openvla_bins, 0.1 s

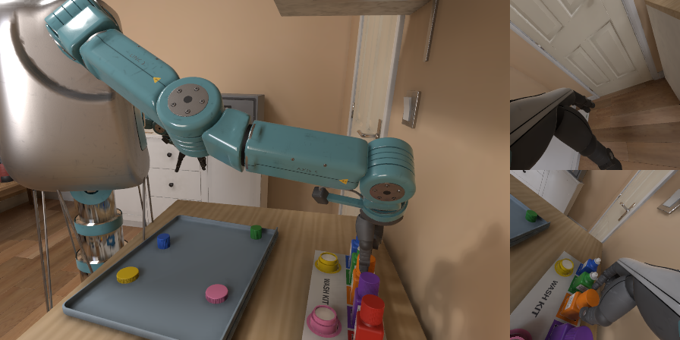R 203 161 549, -3 96 28, 46 -24 86, 24, tips 15 20 124, 15 74 125, 6 43 74. L -284 -6 1326, -2 96 28, -93 9 -37, 96, tips 15 12 123, 21 -106 124, 4 -106 125. Base. Camera 419, 2 -96 -28

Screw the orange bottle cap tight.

128 128 128 128 130 129 37 128 132 128 128 124 128 128 128 128 128 128 128 128 128 128 255 128 128 128 128 128 128 128 128 128 128 128 128
